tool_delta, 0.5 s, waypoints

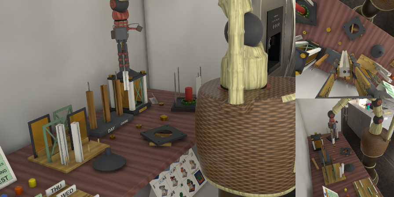R -130 372 1631, 0 100 -1, -4 -1 -100, 22. Base. Camera 697, -2 31 95, 100 7 0

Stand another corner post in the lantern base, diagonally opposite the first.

R608327486501500509488 B500500500
